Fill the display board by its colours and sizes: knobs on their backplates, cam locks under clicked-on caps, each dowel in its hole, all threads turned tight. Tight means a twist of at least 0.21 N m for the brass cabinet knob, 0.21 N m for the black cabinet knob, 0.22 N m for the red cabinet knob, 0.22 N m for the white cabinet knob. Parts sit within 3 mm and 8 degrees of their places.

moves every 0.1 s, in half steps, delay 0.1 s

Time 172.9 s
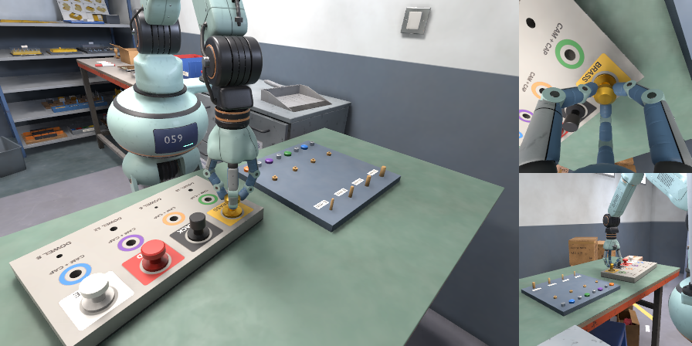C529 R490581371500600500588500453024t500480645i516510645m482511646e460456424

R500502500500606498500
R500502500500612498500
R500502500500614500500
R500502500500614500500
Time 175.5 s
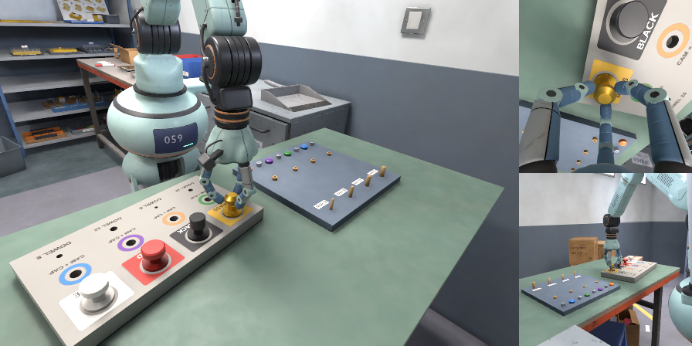C529 R490581371500600500434500575032t500475646i520512646m480512646e460456424

R500498500500404500500i503502500m497501500
R500498500500390500500
R500500500500384500500m498501500
R500500500500384500500t500499500i502500500
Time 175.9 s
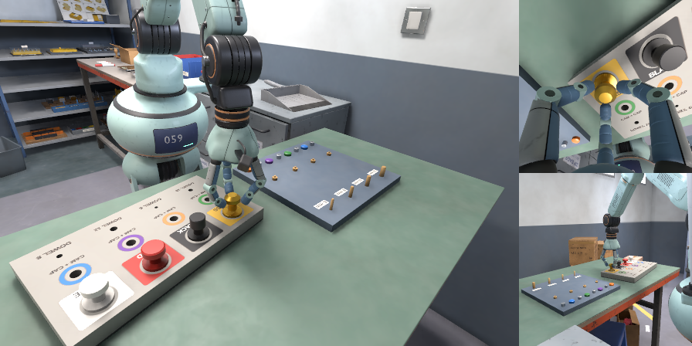C529 R490581371500600500400500510037t500474646i522514646m477513646e460456424

R500500500500386500500t500499501
R500500500500384500500t500499501
R500500500500382500500
R500500500500386502500t500499500
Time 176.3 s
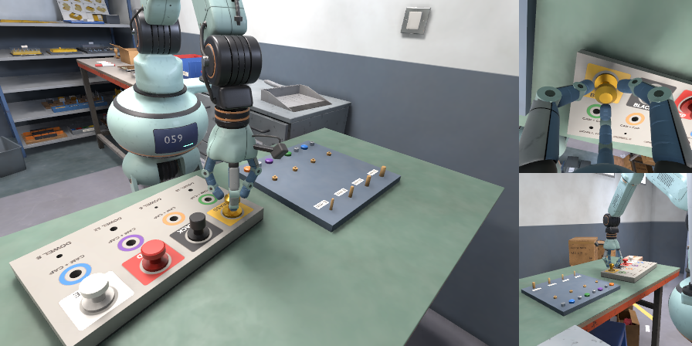C529 R490581371500600500429500430039t500473646i524513646m476514646e460456424

R500500500500384502500
R500500500500384500500
R500500498500384500500
R500500500500386500500
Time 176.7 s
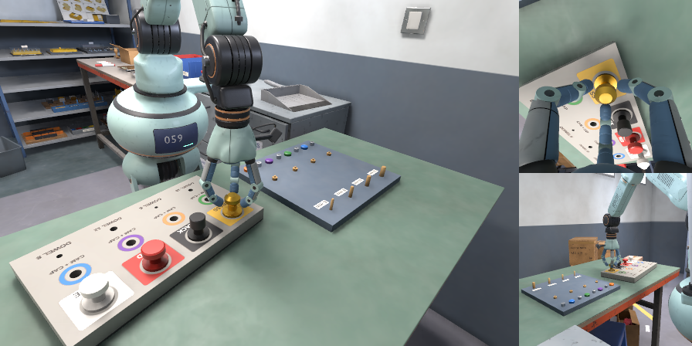C529 R490581371500600500508500400039t500472646i524513646m476514646e460456424

R500502500500382500500
R500500500500384502500
R500500500500384502500
R500500500500384500500
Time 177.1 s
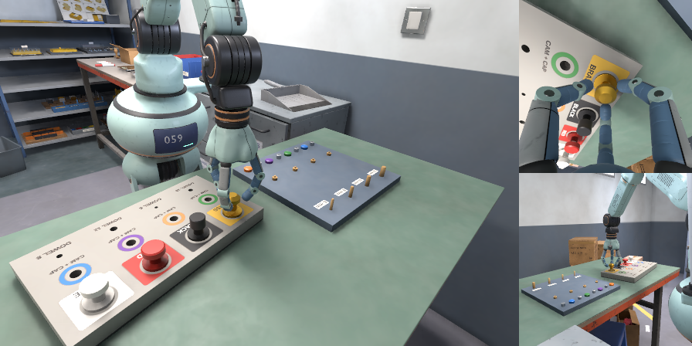C529 R490581371500600500582500443039t500472646i524513646m476514646e460456424

R500500500500384500500
R500500500500384502500
R500500500500386502500
R500500500500386500500
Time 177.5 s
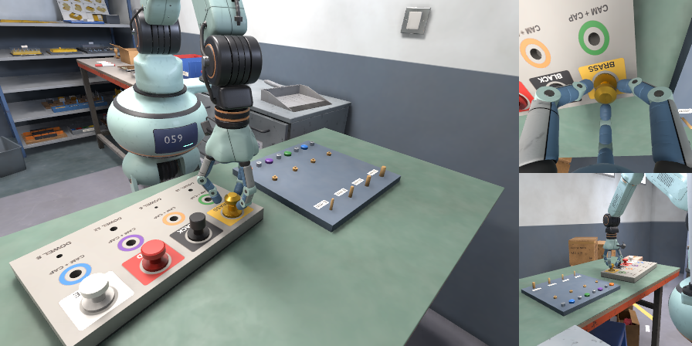C529 R490581371500600500596500527039t500472646i524513646m476514646e460456424

R500500500500384500500
R500500500500384500500
R500500500500384500500
R500500500498388500500
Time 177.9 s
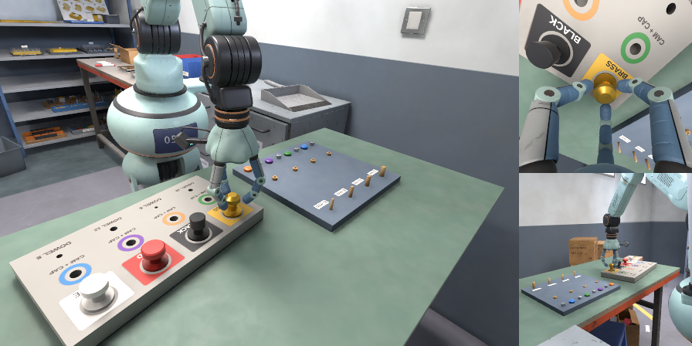C529 R490581371500600501540499592039t500472646i524513646m476514646e460456424

R500500500498398500500
R500500500500412502500
R500500500500448502500
R500500500500482500500
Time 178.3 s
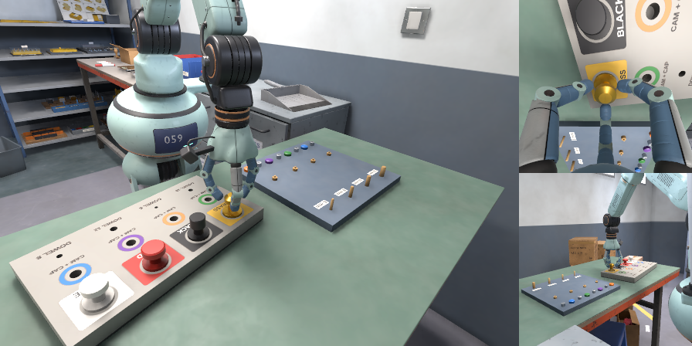C529 R490581371500600500471500596039t500472646i524513646m476514646e460456424

hold
hold
Rt500505500i496498500m504498500
hold
Rt500505500m504498500
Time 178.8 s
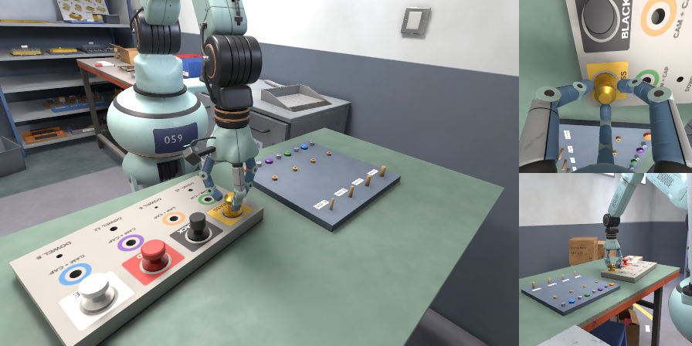C529 R490581371500600500468500595038t500473646i523513646m477514646e460456424

Rt500505500i496498500m504497500
Rt500505500m504497500
Rt500499500i499500500m499500500
Rt500514493i483490491m518490490
Rt500528483i467481476m534480475
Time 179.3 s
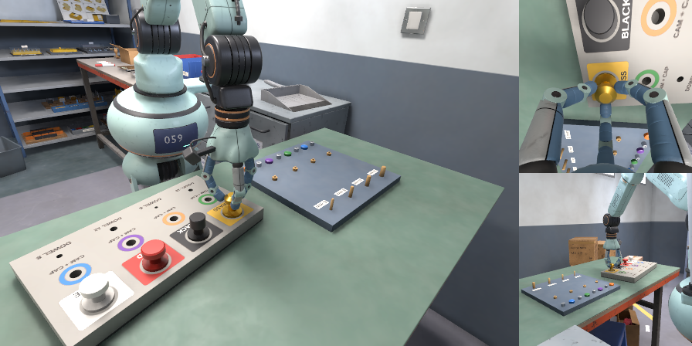C529 R490581371500600500468500595029t500478647i520511647m480512647e460456424

R500500500500506500500t500537474i459476461m542475460
R500498500500536500500t500536475i460477462m541476461
R500498500500570500500i460477463
R500498500500596500500t500535476m540475462
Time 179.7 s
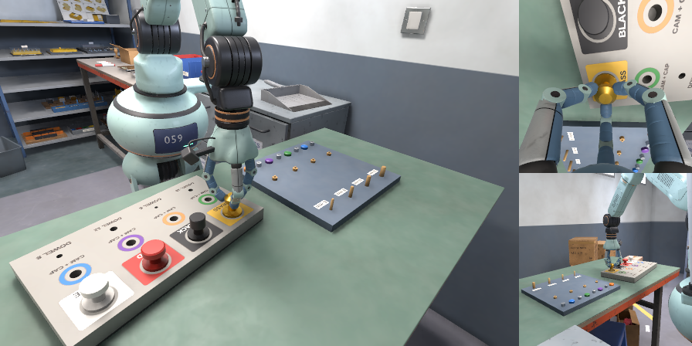C529 R490581371500600500479500598024t500480645i518510645m483511645e460456424

R500498500500606498500
R500498500500612498500
R500498500500612500500
R500498500500616500500
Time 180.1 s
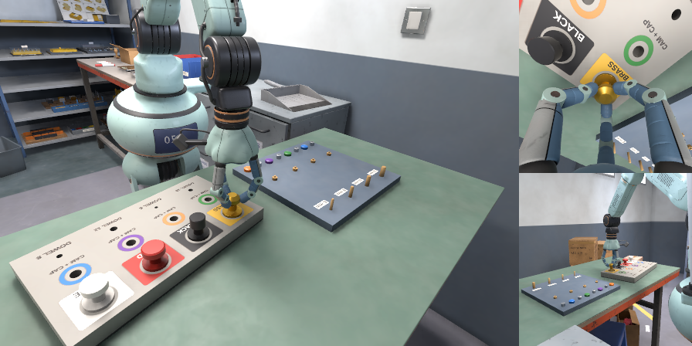C529 R490581371500600500553500585024t500480645i518510645m483511645e460456424

R500498500500616500500
R500498500500614500500
R500498500500612500500
R500498500500614498500
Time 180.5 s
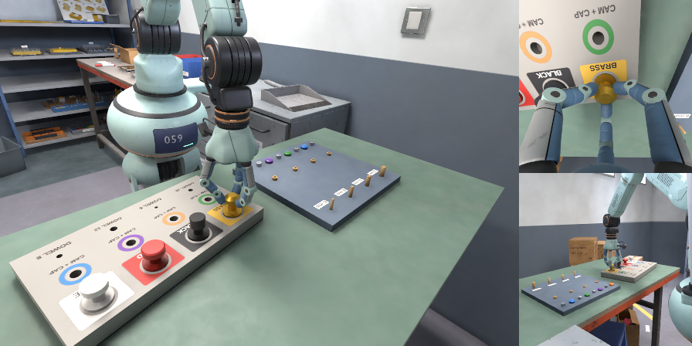C529 R490581371500600500599500514024t500480645i518510645m483511645e460456424

R500498500500614498500
R500498500500614500500t500535477i459478463m539474462
R500500500500614500500
R500500500500612500500
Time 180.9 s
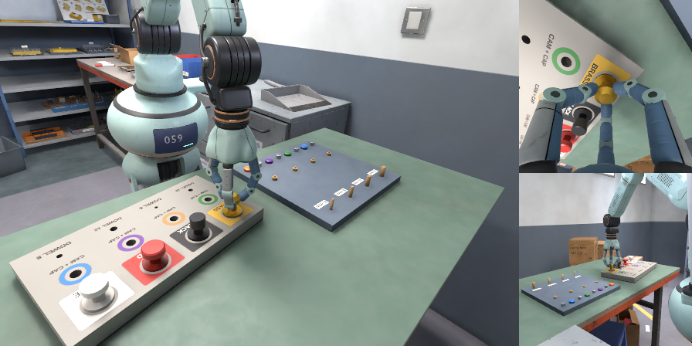C529 R490581371500600500575500434024t500480645i518510645m483511645e460456424

R500498500500612500500
R500500500500614500500
R500500500498612498500
R500500500498612498500
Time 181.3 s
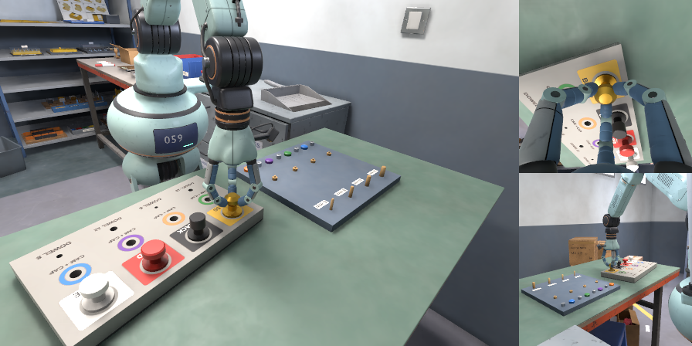C529 R490582371500600501499501400024t500480645i517510645m483511645e460456424

R500500500500614500500
R500500500500614500500
R500500500500614498500
R500500500500614498500
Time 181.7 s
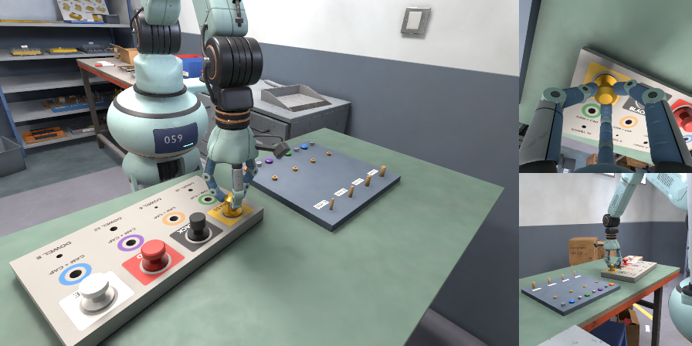C529 R490582371500600500424500436024t500480645i517510645m483511645e460456424

R500500500500614500500
R500500500500612500500m539473462
R500500500500612500500
R500500500500602500500
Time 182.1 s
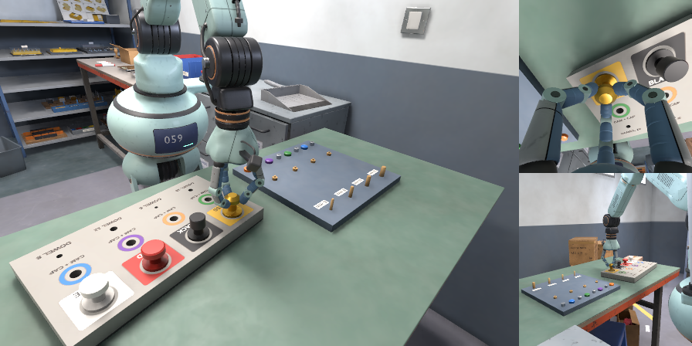C529 R490582371500600500401500515024t500480645i517510645m483511645e460456424

R500500500500584500500
R500500500500552500500
hold
hold
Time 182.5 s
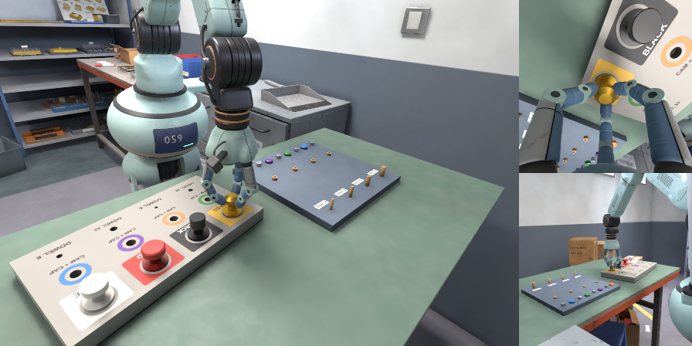C529 R490582371500600501428500569024t500480645i517510645m483511645e460456424

hold
R500498500t500519490i476487485m523484484
Rt500499500i499500500m501500500
R500498500t500498500i502501500m499501500
R500498500498494500500t500496500i503502500m497502500
R500500500498464500500
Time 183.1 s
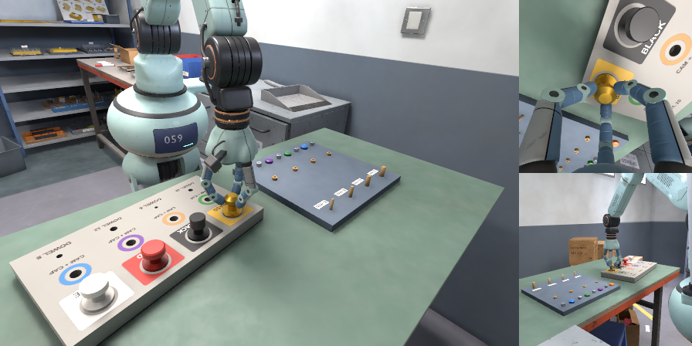C529 R490581371500600501428499570029t500477646i519511646m481512646e460456424

R500500500500430500500
R500500500502406500500
R500500500500392500500t500499500i502501500m498501500
R500500500500390500500t500498501i503501501m497501501
